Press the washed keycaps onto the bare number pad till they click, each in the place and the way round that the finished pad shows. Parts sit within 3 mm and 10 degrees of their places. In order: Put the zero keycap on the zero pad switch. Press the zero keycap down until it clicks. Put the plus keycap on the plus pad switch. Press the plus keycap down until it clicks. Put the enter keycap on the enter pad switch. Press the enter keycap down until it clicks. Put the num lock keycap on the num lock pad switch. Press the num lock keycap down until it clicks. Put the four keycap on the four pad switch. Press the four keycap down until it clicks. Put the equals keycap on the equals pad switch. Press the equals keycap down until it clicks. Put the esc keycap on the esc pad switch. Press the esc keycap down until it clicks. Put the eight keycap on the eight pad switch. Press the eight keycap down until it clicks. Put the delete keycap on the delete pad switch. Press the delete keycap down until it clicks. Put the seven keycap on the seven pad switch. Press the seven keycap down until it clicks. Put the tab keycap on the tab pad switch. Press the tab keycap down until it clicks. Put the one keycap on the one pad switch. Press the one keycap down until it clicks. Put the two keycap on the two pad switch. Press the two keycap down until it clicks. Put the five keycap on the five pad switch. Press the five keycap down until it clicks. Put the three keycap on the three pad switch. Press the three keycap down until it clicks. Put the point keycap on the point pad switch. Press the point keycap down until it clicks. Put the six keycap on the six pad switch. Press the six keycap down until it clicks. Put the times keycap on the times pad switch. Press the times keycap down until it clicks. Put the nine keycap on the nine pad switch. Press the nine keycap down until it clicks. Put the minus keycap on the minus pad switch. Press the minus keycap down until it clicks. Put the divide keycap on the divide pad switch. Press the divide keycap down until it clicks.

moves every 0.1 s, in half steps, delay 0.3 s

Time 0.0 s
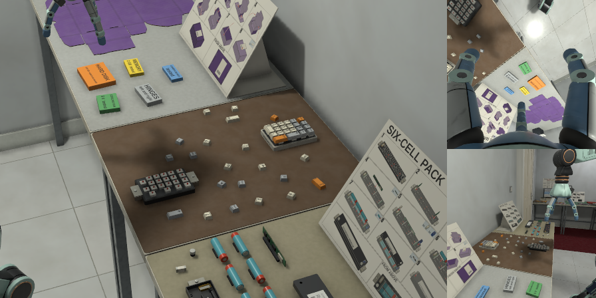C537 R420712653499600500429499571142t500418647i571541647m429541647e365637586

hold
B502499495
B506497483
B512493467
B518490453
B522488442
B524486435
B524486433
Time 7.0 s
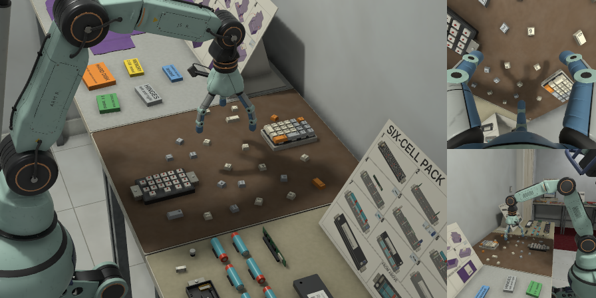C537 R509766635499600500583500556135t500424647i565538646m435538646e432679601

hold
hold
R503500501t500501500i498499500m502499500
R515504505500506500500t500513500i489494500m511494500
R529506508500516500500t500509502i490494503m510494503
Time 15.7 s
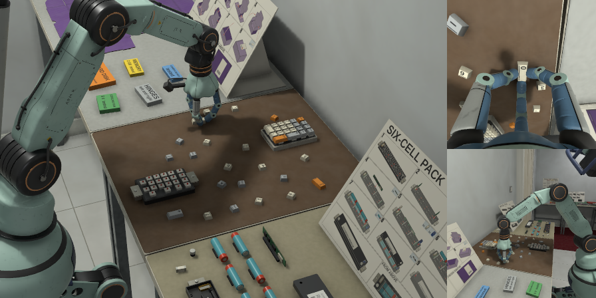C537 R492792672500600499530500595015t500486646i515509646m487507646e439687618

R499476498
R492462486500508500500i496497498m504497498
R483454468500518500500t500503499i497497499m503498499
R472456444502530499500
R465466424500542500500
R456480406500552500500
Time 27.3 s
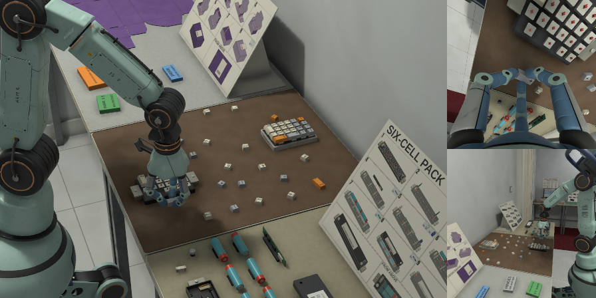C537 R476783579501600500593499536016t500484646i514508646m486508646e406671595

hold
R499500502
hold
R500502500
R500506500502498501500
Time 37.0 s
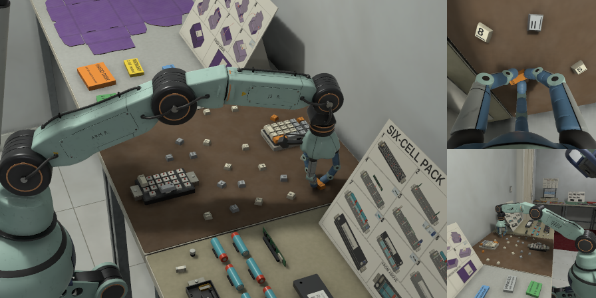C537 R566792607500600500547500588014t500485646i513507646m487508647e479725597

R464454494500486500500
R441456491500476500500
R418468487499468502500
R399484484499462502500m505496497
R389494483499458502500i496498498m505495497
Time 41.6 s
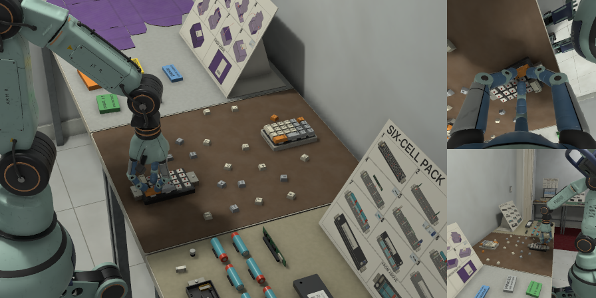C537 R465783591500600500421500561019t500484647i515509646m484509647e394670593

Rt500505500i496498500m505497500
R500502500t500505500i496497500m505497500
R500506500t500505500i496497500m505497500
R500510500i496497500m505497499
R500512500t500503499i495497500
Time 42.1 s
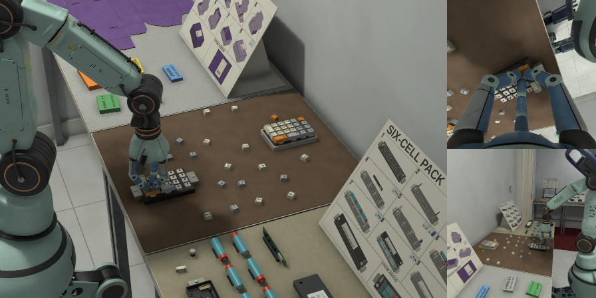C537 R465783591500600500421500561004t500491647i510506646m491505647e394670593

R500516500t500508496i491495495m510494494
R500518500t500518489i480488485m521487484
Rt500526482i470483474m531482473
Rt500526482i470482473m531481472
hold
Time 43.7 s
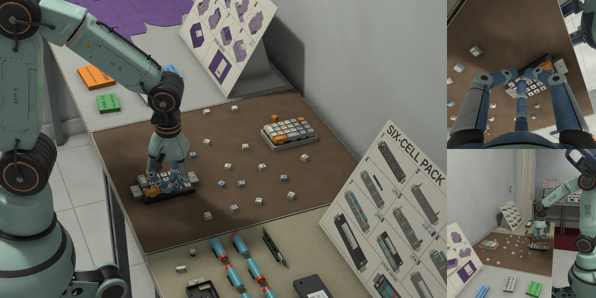C537 R479780588500600500430500571019t500482646i515508646m485509646e403670594

R596506482499524497500
R579512484499520497500
R556514489501516498500
R533512493501510498500
R515506497
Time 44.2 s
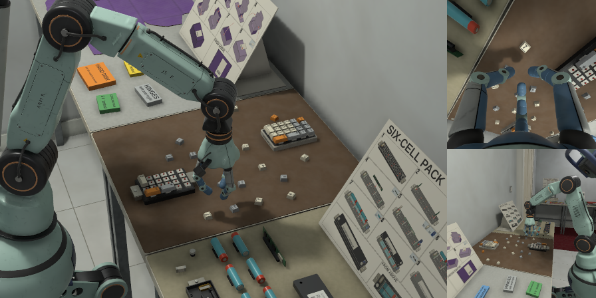C537 R507781583499600500449500586027t500478646i519511647m481511646e429676592

hold
hold
hold
hold
R502512501500502500500
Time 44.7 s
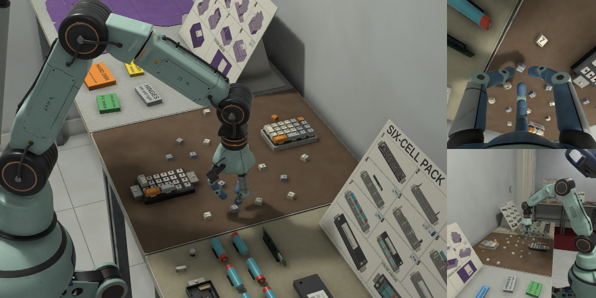C537 R513783581500600500454500589027t500478646i519511647m481511646e437680591

R504524502500504500500
R504532500
R503534499500502500500
R500528500
R500518500i499500500
R500510500t500503499i495498498m504497498
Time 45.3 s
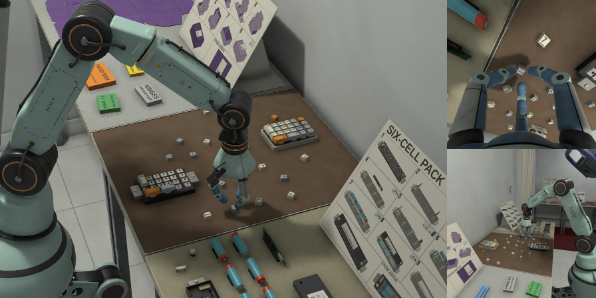C537 R514787582500600500456500590027t500478646i519511647m481511646e439681591

R500506500t500504500i496498500m504498500
Rt500504500i496498500
Rt500503501i497498501m502499501
Rt500504500i496498500m503498500
Rt500504500i496498500m504498500
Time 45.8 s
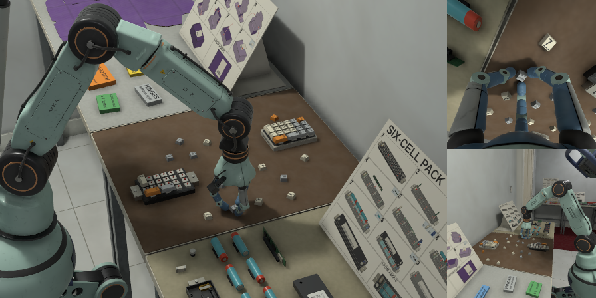C537 R514792582500600500457500590022t500480646i516509646m484509646e441682590

Rt500505500i500500499m501500500
Rt500501500i498499499m501499499
Rt500503498i494497497m506497497
Rt500503498i492496497m506496497
Rt500504498m507496497
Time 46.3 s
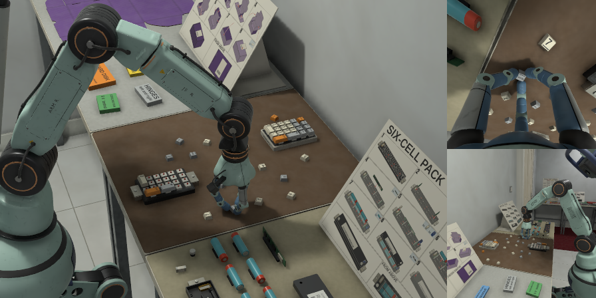C537 R514792582500600500457500590016t500485647i514508647m486508647e441682590

hold
hold
R500488500
R499474502
R488462509
R473454520500502500500
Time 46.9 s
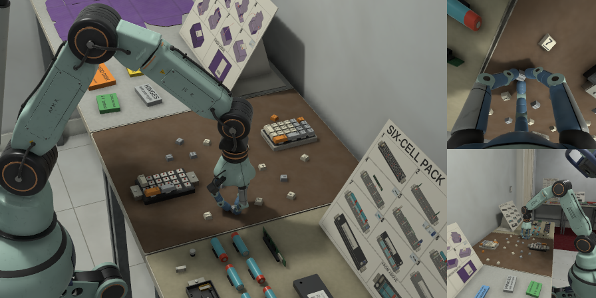C537 R514792582500600500457500590014t500486646i513507647m486507646e441682590

R455458532500504500500
R439470544500506500500
R425484555500506500500
R416494562500506500500
R415500565501506503500
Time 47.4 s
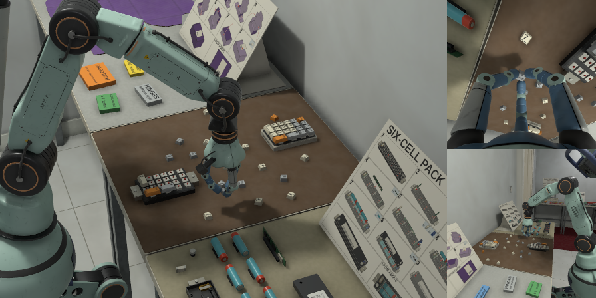C537 R506781587501600500459500591014t500486646i513507647m486507646e432677592

R415502563501506503500
R425508555502506501500
R436512547502506501500
R456514535
R473514520m507498497
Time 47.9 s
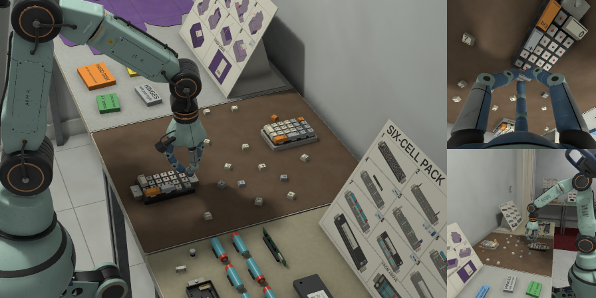C537 R484780604501600499464501593014t500486646i513507647m486507646e412671593

R488508509
R496502503502502501500
hold
R500500500
hold
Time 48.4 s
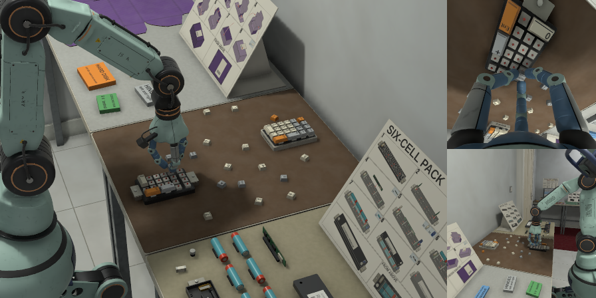C537 R475783610500600500466500594014t500486646i513507647m486508646e406670591

R499504502
R499508502
R499510502500498500500
R500510500
hold
R500502500t500502499i495498498m505498498
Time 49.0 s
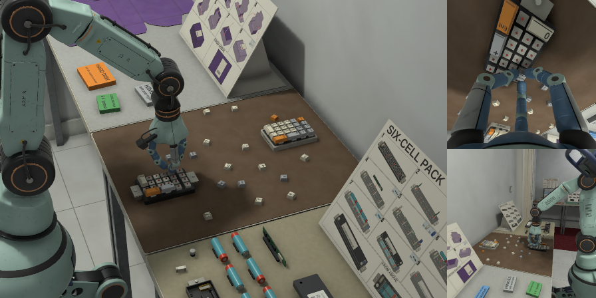C537 R475784611500600500467500594014t500486646i513507647m486508646e406670591

Rt500501499i498499499m502499499
Rt500499500i501501500m499501500
Rt500497500i503502500m497502500
Rt500495500i504502500m496502500
Rt500496500
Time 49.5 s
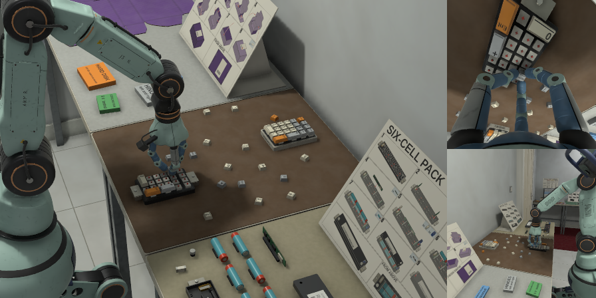C537 R475785611500600500466500594015t500486646i514508647m486508647e407670591

Rt500497500m499501500
Ri501501500
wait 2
R500492500t500504501i495497500m504497500
R498482499
R498486499t500505500i495497500m504497500
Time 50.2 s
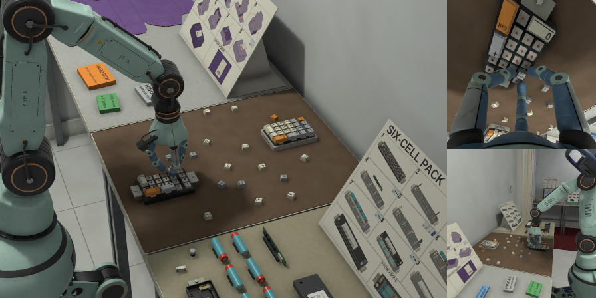C537 R475785611500600500466500594024t500480646i518510647m482510647e407670591

Rt500506500i495497500m505498500
Rt500506500i495497500m505498500
Rt500505500i495497500m505498500
Rt500506500i494497500m505497500
R500502500t500506500i494497500m505497500
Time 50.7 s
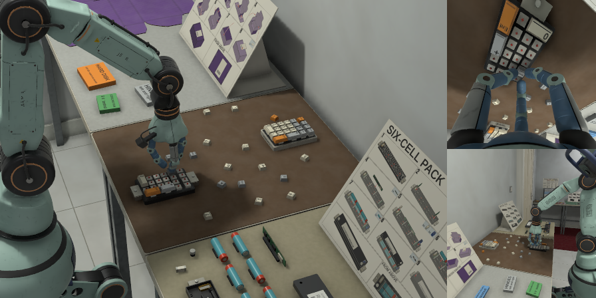C537 R474783610500600500466500594013t500486647i513507647m487507647e406670591

R500506500t500505500m505497500
R500510500t500504498i494497497m504497498
R500512500t500506497i492495496m506496497
R500518500i493496496
Rm507496496
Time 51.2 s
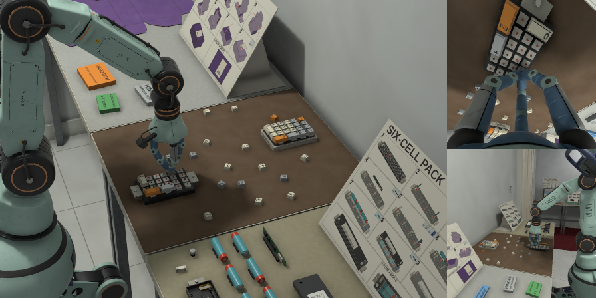C537 R474784610500600500466500594000t500493648i507504648m492505648e406670591

Rt500509496i489494494m509495495
Rm511494494
Rt500510495i487493493m512494494
Rt500511494i486492492m512493493
R503502499t500512494i485491491m513492492
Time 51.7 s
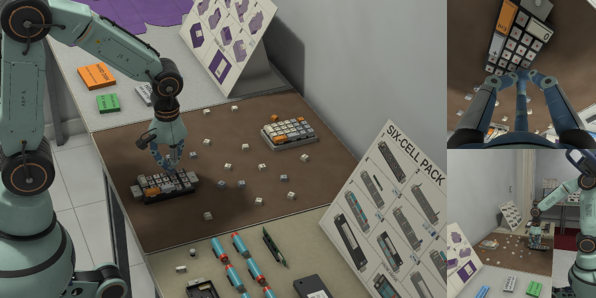C537 R474784611500600500466500594000t500493648i506504647m493504647e406670591

R504490500500502500500
R514480503500512500500t500505496i492495494m507496494
R528476506500526500500t500493498i504502498m496502498
R553484511500544500500t500484500i512507499m488507500
R572494514500558500500t500486500i513507500m488507501
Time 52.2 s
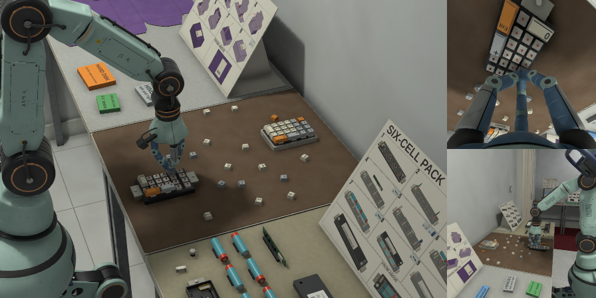C537 R475783611500600500466500594000t500494647i505504647m494504647e406670591

R588500518500572500500
R597502519501580498500
R603502520499584497500
R602500521499584497500
R602500521501586498500
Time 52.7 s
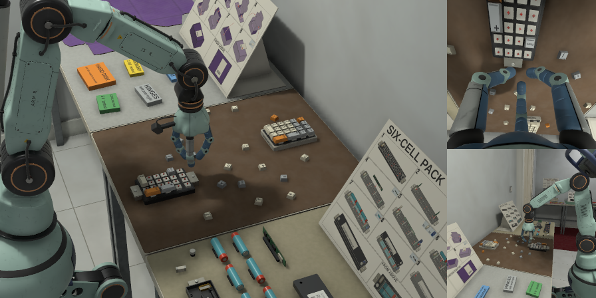C537 R491780614499600500512500599024t500479647i517510646m483510647e418673595

R599500520501584498500
R587506516501574498500
R572512514502560496500
R552514510502544496500
R533512507499528497500
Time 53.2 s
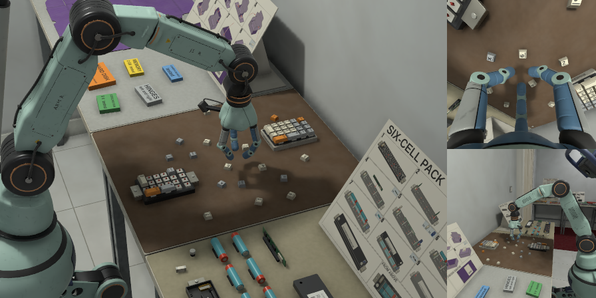C537 R519780620499600500580501560027t500478646i519511647m481511647e441683600

R516508504
R504504502501502498500
hold
R500498500500500500500
hold
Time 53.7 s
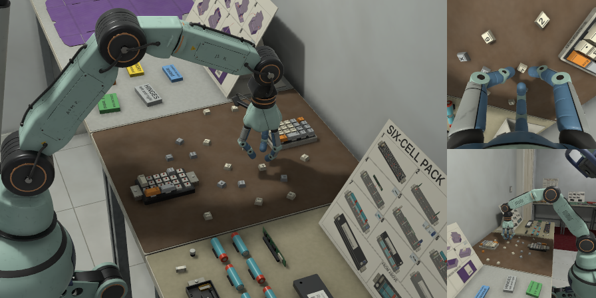C537 R532783622500600499596500527027t500478646i519511647m481511647e452691602

hold
R501512498500498500500
R504524497
R504532497500498500500
R503532499500496500500
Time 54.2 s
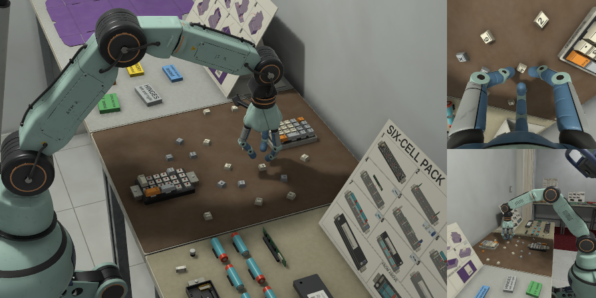C537 R532783622500600500596500527027t500478646i519511647m481511647e452691602

R502528501
R500520500i499500500m502499499
R498510499t500504499i495497498m506497498
R500504500t500505500i496498500m505497500
Ri496498500
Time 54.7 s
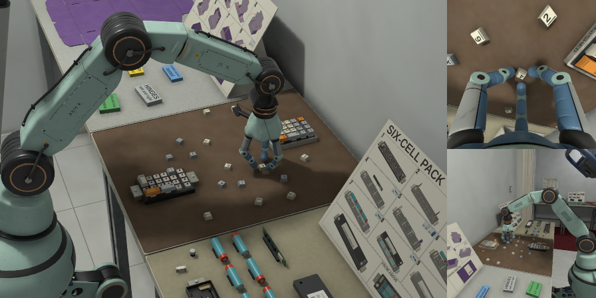C537 R532791622500600500596500529027t500478646i519511647m481511647e455694603

Rt500504501i497498501m503498501
R500502500t500504500i496498500m504498500
Rt500505500i500501500m501500500
Rt500505500i501501500
Rt500502499i496498498m504498498
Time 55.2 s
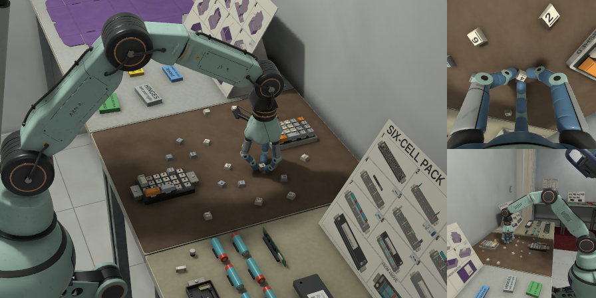C537 R532792622500600500596500529018t500483647i515509647m486508647e455694603

Rt500503497i492495496m508495496
hold
Rt500503498i493496497m507496497
Ri493498498
hold
hold
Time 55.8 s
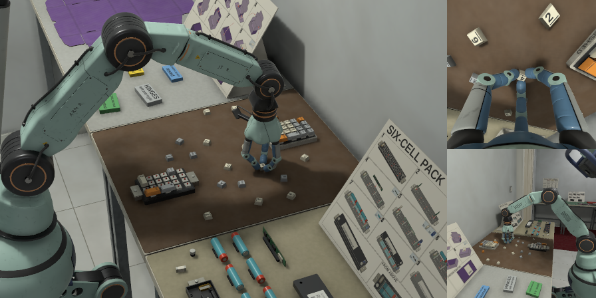C537 R532792622500600500596500529013t500487646i514507646m487507646e455694603

R500490500
R496476498500498500500
R484460496500490500500
R464452492500476500500
R439458487500458500500
R417470482499444502500
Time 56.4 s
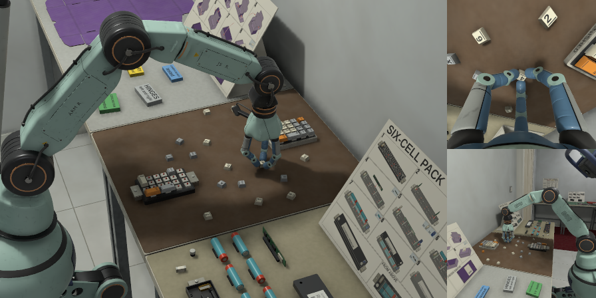C537 R532788622500600500595500531013t500487646i514507647m487506647e454693603

R398482479499430502500
R386494475499422502500t500503499m508498497
R380500473499418502500
R379500475499416502500
R382500474498418504500
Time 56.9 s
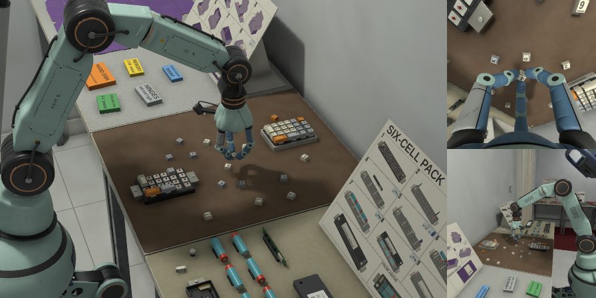C537 R510780617501600500568499573013t500487646i514507647m487506647e436680599

R385502474498420504500
R394508477498428504500
R414512483499442502500
R439514487499456502500
R462512491499472502500
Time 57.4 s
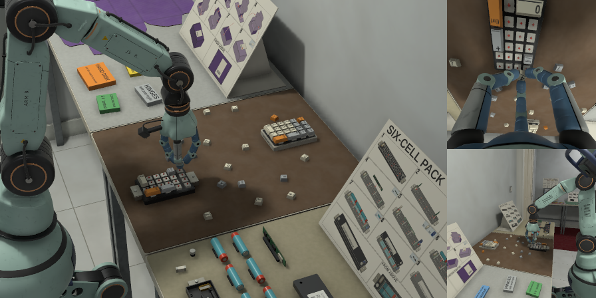C537 R478780610501600500498500600013t500487646i514508647m487507647e409671592

R482508495
R496502500499498502500
hold
hold
R501504498500498500500
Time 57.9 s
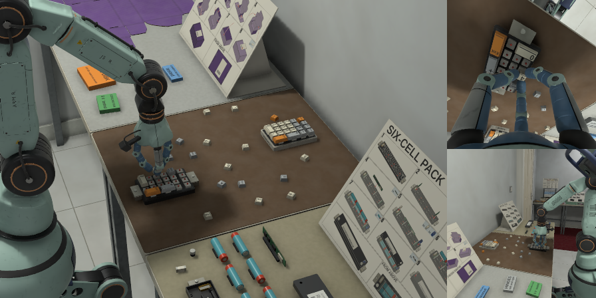C537 R466783607501600500469500595013t500487646i514508647m487507647e397669589

R503508499500496500500
R503510499
R500510500
R498508499
R500504500t500502499i494498497m506499497
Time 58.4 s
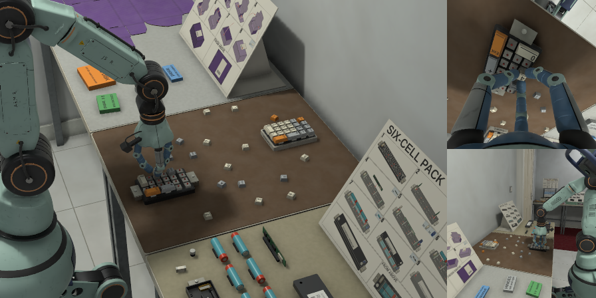C537 R466784607500600500468500595013t500487646i514508647m487507647e398670589

Rt500501500i498499499m502500499
Rt500499500i501501500m499501500
Rt500497500i503502500m497501500
Rt500495500i504503500m496502500
hold
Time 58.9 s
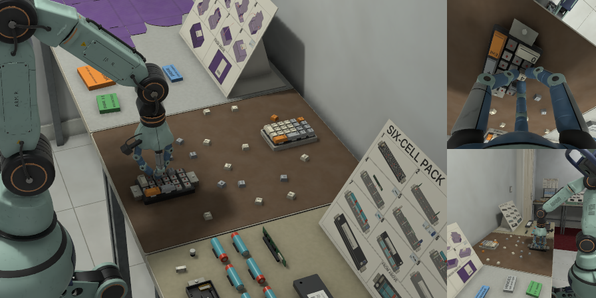C537 R466786607500600500468500595014t500486646i514508647m486507647e399670589

Rt500496500i502501500m497502500
Rm499501500
hold
hold
R498490499t500504501i495497500m505497500
R498480499
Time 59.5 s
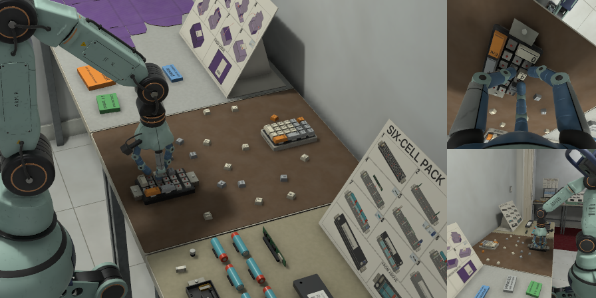C537 R466786607500600500468500595025t500480646i518510647m482510647e399670589

R498486499t500504500m505497499
Rt500506500i495497500m506497500
Rt500506500i495497500m505498500
Rt500505500i495497500m505498500
Rt500506499i494497499m506497499
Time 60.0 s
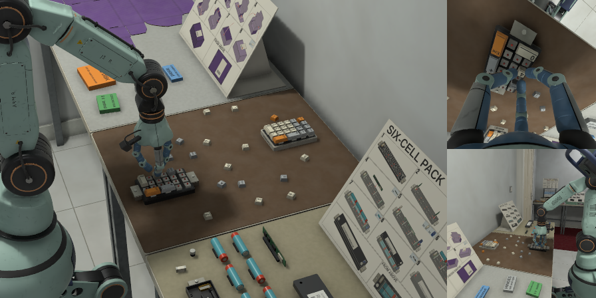C537 R466783607500600500468500595015t500484647i514508647m487507647e397669589

R500502500t500506500i494497500
R500506500t500505500i495497500m505497500
R500510500t500503499i496497498m504497498
R500512500t500505497i493496496m507496497
R500518500t500506497i493496496m507496496
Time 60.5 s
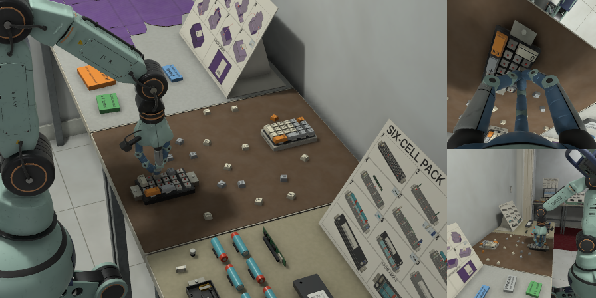C537 R466783607500600500468500595000t500492647i507504648m493504647e397669589

hold
hold
R501502498
R503490499500502500500
R518480501500510500500t500500498i498499498m502499498
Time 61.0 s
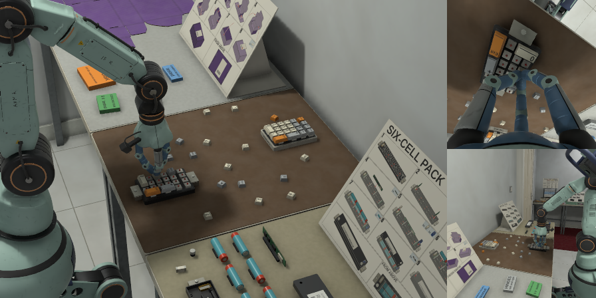C537 R466784607500600500468500595000t500493647i507503647m494503647e398669589

R536476501500524500500t500492499i506504499m494503499
R560484503500542500500t500487499i512507499m488507499
R584496505500558500500t500487500m488507500
R604500506500570500500
R615500506501578498500
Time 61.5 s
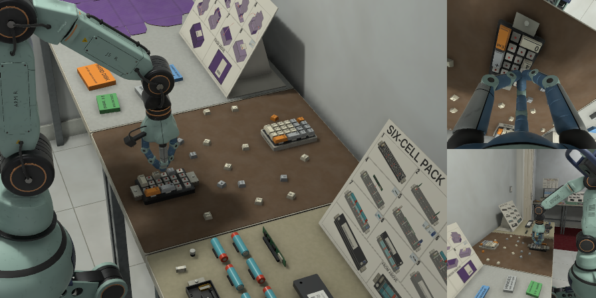C537 R471780607500600500480500598004t500489646i508505646m492505646e399670590

R618500505501582498500i502501500
R621500504499584497500
R620500506499584497500
R620500506499582497500
R618500505500582496500
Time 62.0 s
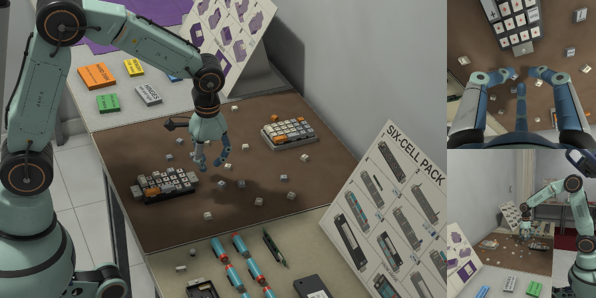C537 R501780609499600500549501587028t500478646i519511646m481511647e423675595

R618502505502582496500
R606506505502572496500
R588512505499560497500
R560512503499542497500
R538512500501526498500
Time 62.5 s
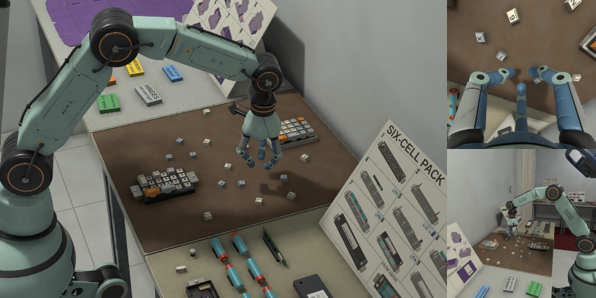C537 R533780610499600500596501527028t500478646i519511646m481511647e449688598

R518506501501512498500
hold
R500500500
hold
R500502500
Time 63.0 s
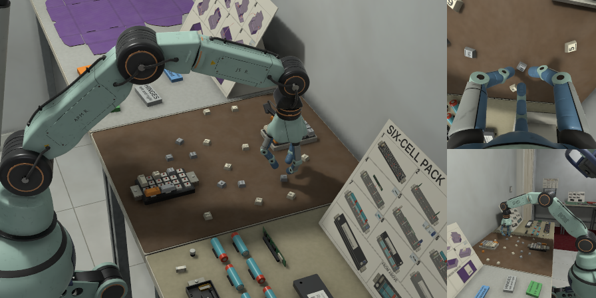C537 R545783611499600500600501499028t500478646i519511646m481511647e462700599

R500512500
R500522500500502500500
R500530500
R500532500
R500528500
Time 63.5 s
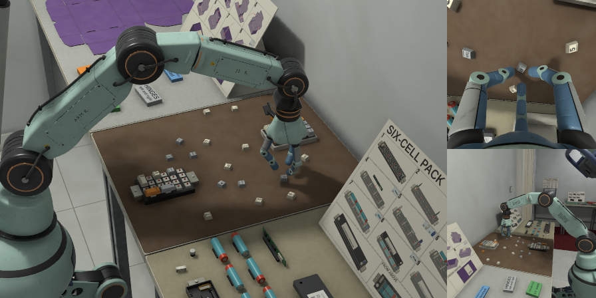C537 R545785611500600500600500499028t500478646i519511646m481511647e462700599

R500520500
R500512500t500503499i496498498m505497498
Rt500504500i496498500m504498500
Rt500504500m504498500
Rt500503501i498499501m503498501
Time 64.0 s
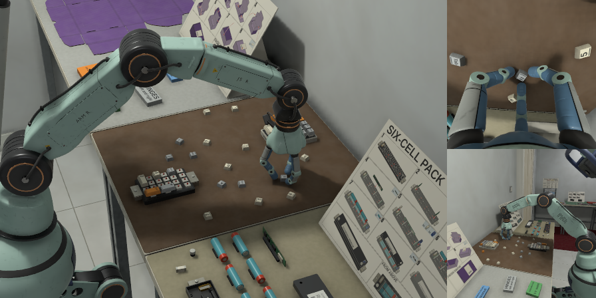C537 R545792611500600500600500498028t500478646i519511646m481511647e464702599

Rt500504500i497498500m504498500
Rt500504500i496498500m504498500
Rt500505500i500500501m501500500
R500502500t500505500i500501500
Rt500502499i496498498m505497498
